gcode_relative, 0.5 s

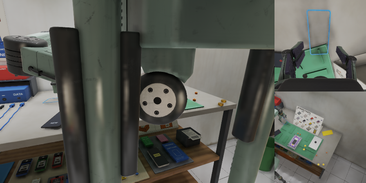R 806 266 76, 7 -8 -99, 96 -25 9, 88. Base. Camera -58 154 284, 90 -33 -28, -34 -94 1

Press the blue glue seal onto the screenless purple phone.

G91 G1 X3.2 Y8.9 Z-18.0 A-0.1 B2.5 C0.0 S87.8
